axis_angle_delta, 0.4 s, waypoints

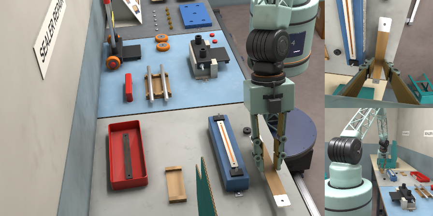R 849 -322 866, 30 -1 -95, 1 100 0, 35. Camera 1638 -638 1684, -80 3 -59, 9 99 -8

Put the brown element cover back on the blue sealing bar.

position: -2.0 -1.8 5.3; rotation: 0.35 0.91 0.23 0.4; gripper: 2.4
